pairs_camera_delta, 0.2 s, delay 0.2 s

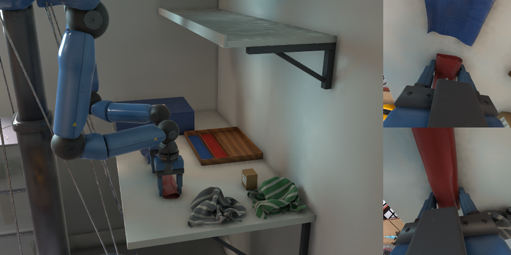R -76 221 1396, 1 93 36, 97 -9 20, 56. L -115 160 1561, 1 94 35, 97 -9 21, 56. Base. Camera 709, -1 -94 -35

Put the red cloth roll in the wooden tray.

R: position x=+0 y=+0 z=+0 rotation rx=+0.0 ry=+0.1 rz=+0.0 grip=-12 | L: position x=+0 y=-1 z=+0 rotation rx=+0.0 ry=+0.0 rz=-0.1 grip=-12 | base forward=+0 left=+0 turn_left=+0.0
